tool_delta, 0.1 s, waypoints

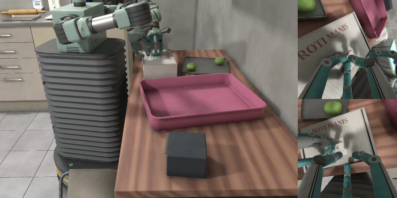R -21 431 1353, 46 89 4, -59 34 -74, 29, tips 0 -23 147, 19 11 146, -20 11 147. L 30 452 1405, 3 72 -70, 2 -70 -72, 4, tips 0 11 147, 8 -5 146, -9 -5 146. Base. Camera 1347, -1 46 89, 100 2 0

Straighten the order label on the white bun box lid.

R500502499500500500499t500499500i500499500m500500500 L499495504501499499515t500500500i507490504m495491503 B500500500
